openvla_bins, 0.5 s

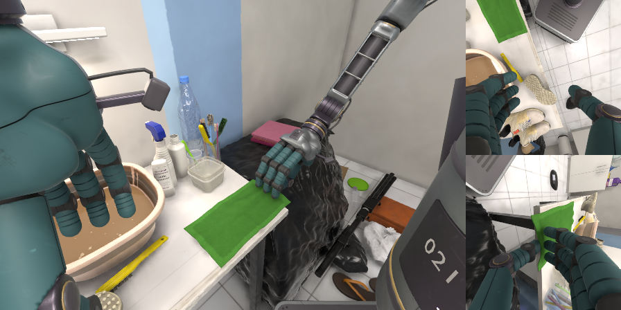R 130 109 738, -61 78 -11, -48 -48 -73, 1, tips 0 -17 232, 37 13 235, 0 12 236, -37 14 235. L -164 118 254, 4 84 54, 42 48 -77, 126, tips 0 78 232, 37 -76 235, 0 -76 235, -37 -76 235. Camera 519, -4 -84 -54

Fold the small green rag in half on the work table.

128 127 127 128 128 128 0 128 129 128 128 124 128 128 127 127 128 123 128 128 128 128 128 128 128 160 128 128 128 128 128 128 128 128 128 128 128 128
